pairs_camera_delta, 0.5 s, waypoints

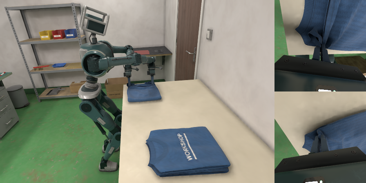R 143 -81 1569, 7 98 18, 2 18 -98, 6. L -72 -65 1560, 7 98 18, 1 18 -98, 4. Base. Camera 1467, -6 -90 -44

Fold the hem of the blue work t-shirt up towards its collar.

R: position x=+1 y=+2 z=+1 rotation rx=-0.5 ry=+0.1 rz=-0.2 grip=+1 | L: position x=+0 y=+2 z=+1 rotation rx=-0.2 ry=+0.1 rz=-0.2 grip=+2 | base forward=+0 left=+0 turn_left=+0.0
